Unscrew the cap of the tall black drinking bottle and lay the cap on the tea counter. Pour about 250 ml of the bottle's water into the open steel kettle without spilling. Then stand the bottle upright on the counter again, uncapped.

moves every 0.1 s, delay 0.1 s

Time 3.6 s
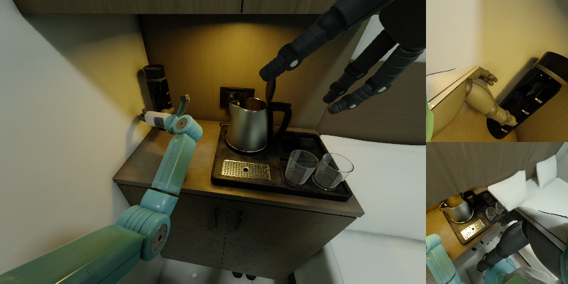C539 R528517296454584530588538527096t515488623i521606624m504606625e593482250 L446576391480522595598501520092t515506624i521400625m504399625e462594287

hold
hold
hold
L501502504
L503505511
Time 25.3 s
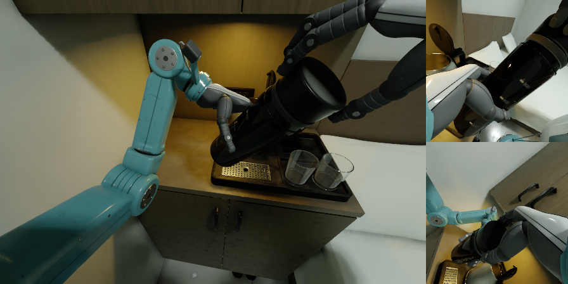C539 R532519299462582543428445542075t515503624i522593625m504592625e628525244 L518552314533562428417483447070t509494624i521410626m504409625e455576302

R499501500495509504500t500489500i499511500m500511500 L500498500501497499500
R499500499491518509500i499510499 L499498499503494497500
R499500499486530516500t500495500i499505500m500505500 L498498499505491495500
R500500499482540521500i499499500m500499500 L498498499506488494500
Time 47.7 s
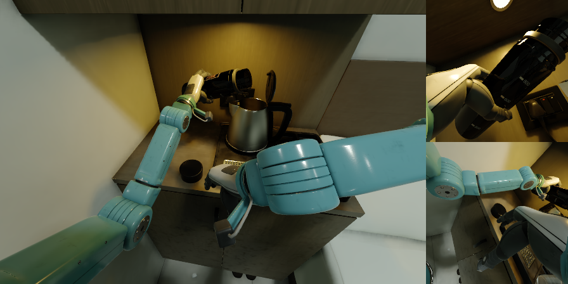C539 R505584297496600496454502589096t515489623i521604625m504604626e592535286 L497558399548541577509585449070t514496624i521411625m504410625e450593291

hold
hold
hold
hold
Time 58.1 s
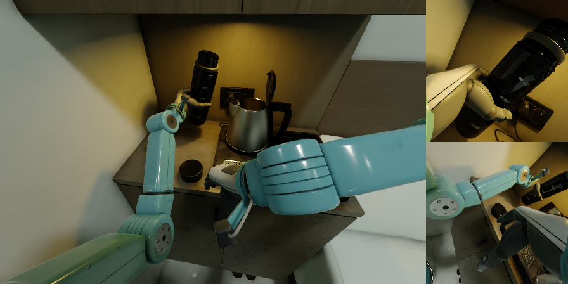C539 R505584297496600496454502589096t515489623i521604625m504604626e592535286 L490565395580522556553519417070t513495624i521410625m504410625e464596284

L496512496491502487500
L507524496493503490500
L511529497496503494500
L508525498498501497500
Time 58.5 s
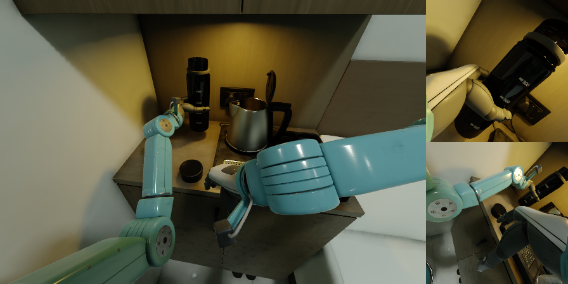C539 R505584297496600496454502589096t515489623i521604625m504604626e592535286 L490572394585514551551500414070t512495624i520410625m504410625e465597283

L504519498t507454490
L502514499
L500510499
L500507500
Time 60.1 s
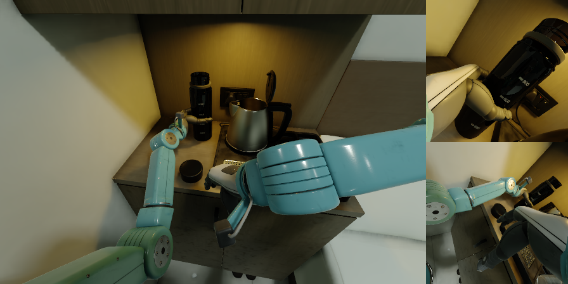C539 R505584297496600496454502589096t515489623i521604625m504604626e592535286 L491582393585512551551498414070t513495624i521410625m504410625e464600279

hold
hold
hold
hold
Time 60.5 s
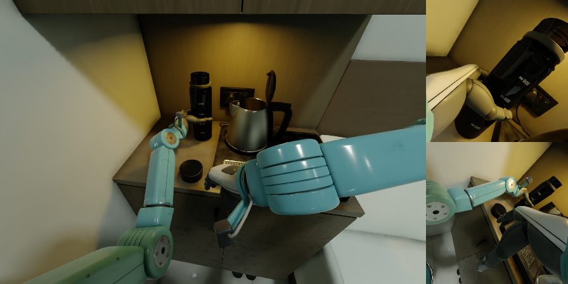C539 R505584297496600496454502589096t515489623i521604625m504604626e592535286 L491582393585513550551498414070t514495624i521410625m504410625e464600279

Lt504456491i500525498
L500500500t502478498i500512500m500508499
Lt500501500i500500501m500500501
Li500499500m500499500
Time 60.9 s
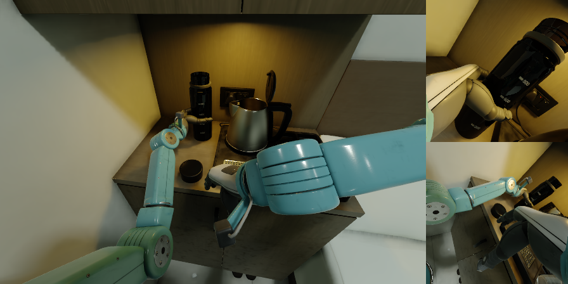C539 R505584297496600496454502589096t515489623i521604625m504604626e592535286 L491582393585513550551498414071t513495624i521410625m504409625e464600279

Lt500502500i500499500m500499500
Lt501501500i500499500m500498500
Lt501501500i500497500m500497500
L500500500t502509500i500491500m500491500
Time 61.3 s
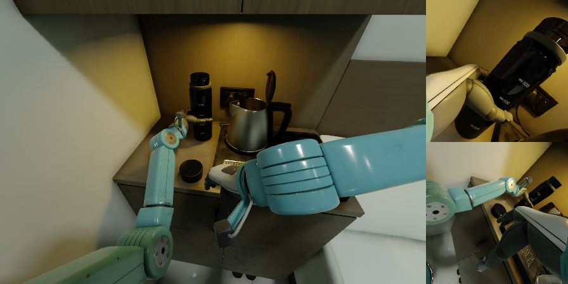C539 R505584297496600496454502589096t515489623i521604625m504604626e592535286 L491582393585513550551498414077t513499624i521407625m504407626e464600279

Lt502513499i500488499m500487500
Lt502515498
Lt501507499i500495499
Lt500502500
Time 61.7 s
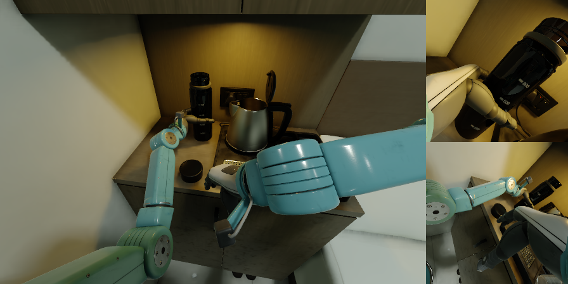C539 R505584297496600496454502589096t515489623i521604625m504604626e592535286 L491582393585513550551498414096t515513623i521395624m504395626e464600279

Lt500498501
hold
hold
L498500499
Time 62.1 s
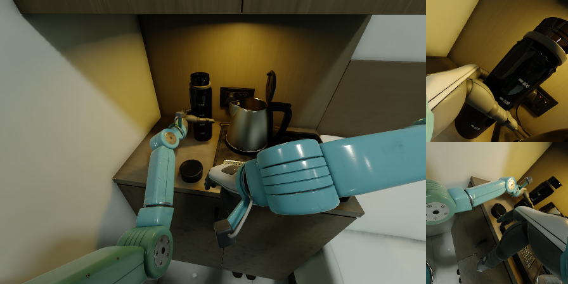C539 R505584297496600496454502589096t515489623i521604625m504604626e592535286 L491582393585513550551498414096t515513623i521394624m504394626e464600279

L495499497
L490499494
L484498491
L475496486
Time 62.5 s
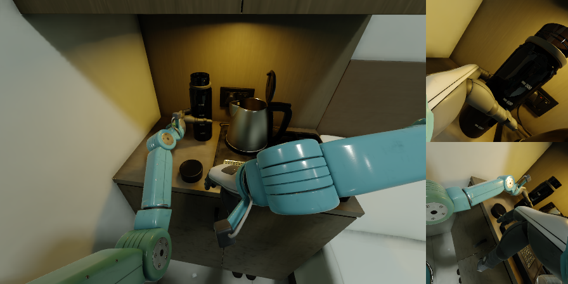C539 R505584297495600496454502589096t515489623i521604625m504604626e592535286 L487581391585513550551498414096t515512623i521394624m504394626e462602278

L468495481
L465495479
L465495480
L469496482
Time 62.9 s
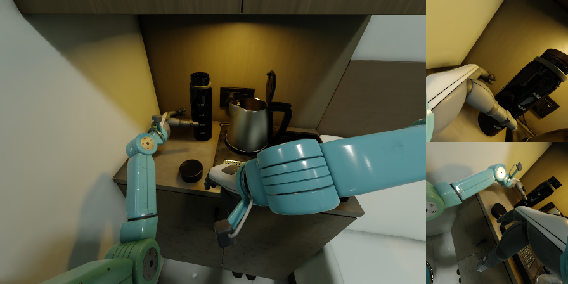C539 R505584297495600496454502589096t515489623i521604625m504604626e592535286 L475580384585513551551498414096t515512623i521394624m504394626e457606274

L476496485
L485497491
L493499496
hold
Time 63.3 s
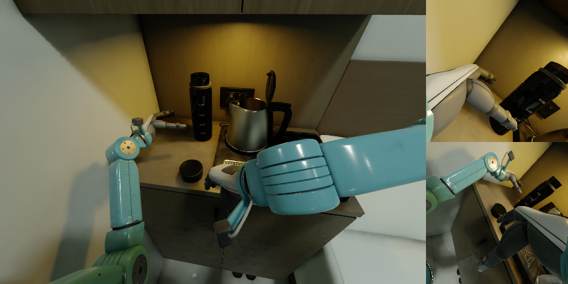C539 R505584297496600496454502589096t515489623i521604625m504604626e592535286 L466578378585513551551498414096t515512623i521394624m504394626e451609271

hold
hold
hold
hold
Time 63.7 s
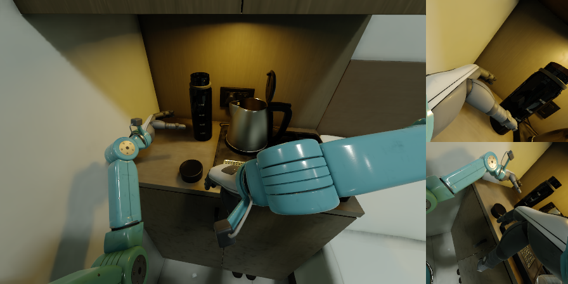C539 R505584297496600496454502589096t515489623i521604625m504604626e592535286 L466578378585513550551498414096t515512623i521394624m504394626e451609271

hold
hold
hold
hold
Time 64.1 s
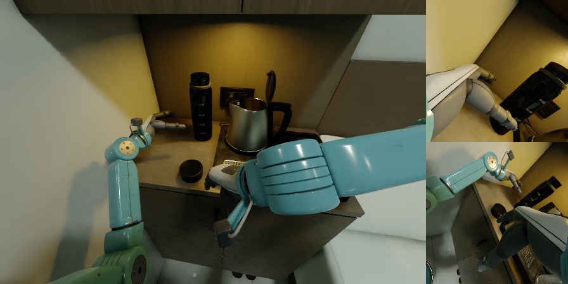C539 R505584297496600496454502589096t515489623i521604625m504604626e592535286 L466578378585513550551498414096t515512623i521394624m504394626e451609271

hold
hold
hold
hold
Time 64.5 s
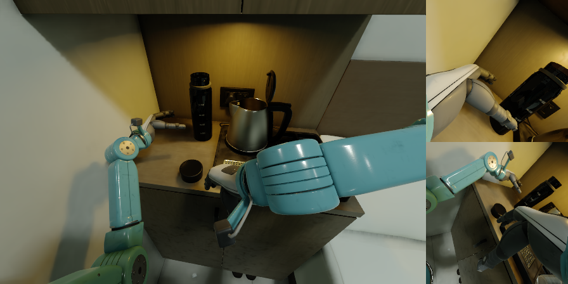C539 R505584297496600496454502589096t515489623i521604625m504604626e592535286 L466578378585513550551498414096t515512623i521394624m504394626e451609271

hold
hold
hold
hold
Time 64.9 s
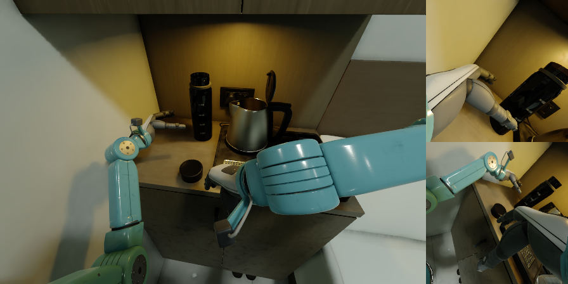C539 R505584297496600496454502589096t515489623i521604625m504604626e592535286 L466578378585513550551498414096t515512623i521394624m504394626e451609271

done
